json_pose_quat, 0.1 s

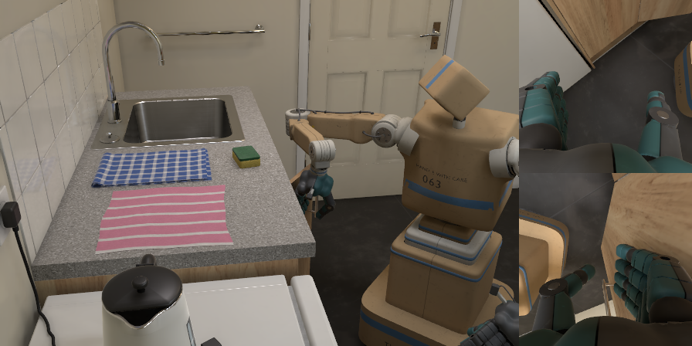R 354 -402 624, -12 -19 -97, 32 -94 15, 37, tips 0 -33 181, 43 29 183, 14 29 183, -14 29 183, -43 29 183. L 643 267 574, 25 -63 -73, -97 -16 -19, 156, tips 0 97 180, 43 -93 183, 14 -93 183, -14 -93 183, -43 -93 183. Camera 1754 442 1550, -71 -55 -43, -61 79 -1
{"right": {"position": [0.354, -0.402, 0.624], "rotation": [0.087, 0.981, 0.157, -0.074], "gripper": 0.037, "thumb": [0.000, -0.033, 0.181], "index": [0.043, 0.029, 0.183], "middle": [0.014, 0.029, 0.183], "ring": [-0.014, 0.029, 0.183], "little": [-0.043, 0.029, 0.183]}, "left": {"position": [0.643, 0.267, 0.574], "rotation": [0.161, 0.686, -0.629, 0.328], "gripper": 0.156, "thumb": [0.000, 0.097, 0.180], "index": [0.043, -0.093, 0.183], "middle": [0.014, -0.093, 0.183], "ring": [-0.014, -0.093, 0.183], "little": [-0.043, -0.093, 0.183]}}

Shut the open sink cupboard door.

{"right": {"position": [0.352, -0.439, 0.621], "rotation": [0.138, 0.974, 0.158, -0.086], "index": [0.043, 0.030, 0.183], "middle": [0.014, 0.030, 0.183], "ring": [-0.014, 0.030, 0.183]}}
